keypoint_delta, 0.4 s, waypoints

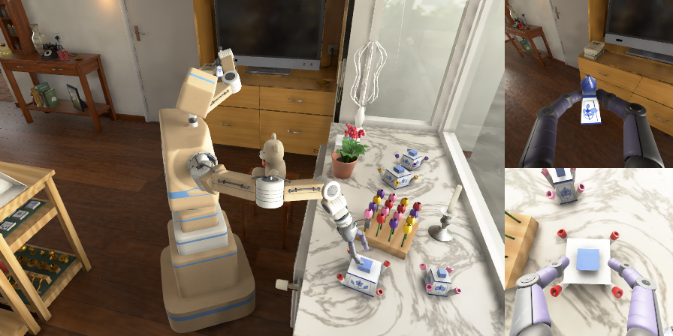R 384 969 845, 50 82 -27, -47 0 -88, 60, tips 0 -39 146, 0 38 146. L -232 678 2178, -27 43 86, 95 -1 30, 16, tips 0 17 145, 0 -15 146. Base. Camera 1110, -1 56 83, 100 2 0

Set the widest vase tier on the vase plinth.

R510550497499500495504499502t500499500i500500500 L500500500486499495514499504t500479491i500532482 B500500500
